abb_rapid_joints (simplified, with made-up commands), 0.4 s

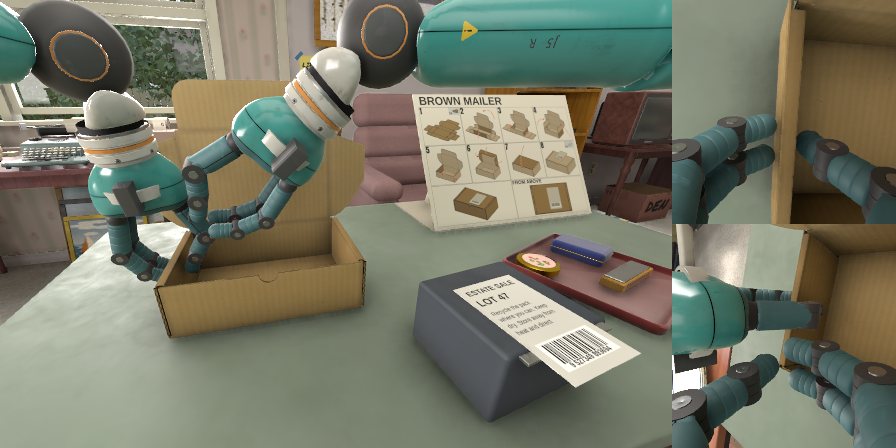R joints 81 52 -64 109 -105 43 -25, 508 31 136, 24 69 -68, 22 -73 -65, 4, tips 0 -12 145, 12 8 146, -12 10 146. L joints 95 48 -81 92 -103 69 -22, 554 91 56, 19 -8 -98, -1 -100 8, 13, tips 0 17 145, 12 -13 145, -12 -13 145. Torso joints 436. Base. Camera 193 -24 249, 89 -24 -39, -26 -97 0
T_ROB_R: MoveAbsJ [80.5,52.4,-63.8,108.6,-105.1,43.0,-24.6], v10, fine, tool0;
T_ROB_R: g_MoveTo 4.1;
T_ROB_R: Set_thumb [0.0,-12.3,145.4];
T_ROB_R: Set_index [11.5,7.7,146.5];
T_ROB_R: Set_middle [-11.5,10.2,145.9];
T_ROB_L: MoveAbsJ [94.8,47.7,-81.3,92.0,-102.9,68.8,-22.3], v10, fine, tool0;
T_ROB_L: g_MoveTo 12.7;
T_ROB_L: Set_thumb [0.0,16.5,144.9];
T_ROB_L: Set_index [11.5,-13.1,145.1];
T_ROB_L: Set_middle [-11.5,-13.4,145.0];
Set_torso [436.4];
Set_base [0.0,0.0,0.0];

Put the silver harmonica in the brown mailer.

T_ROB_R: MoveAbsJ [84.6,63.8,-62.8,114.4,-100.2,57.9,-16.8], v300, fine, tool0;
T_ROB_R: g_MoveTo 20.7;
T_ROB_R: Set_thumb [0.0,-20.3,145.7];
T_ROB_R: Set_index [11.5,16.6,146.7];
T_ROB_R: Set_middle [-11.5,18.9,146.3];
T_ROB_L: MoveAbsJ [99.4,47.2,-81.1,92.9,-100.6,76.0,-20.6], v100, fine, tool0;
T_ROB_L: g_MoveTo 31.0;
T_ROB_L: Set_thumb [0.0,25.3,146.0];
T_ROB_L: Set_index [11.5,-24.7,146.9];
T_ROB_L: Set_middle [-11.5,-24.0,146.8];
Set_base [-0.1,0.0,0.0];
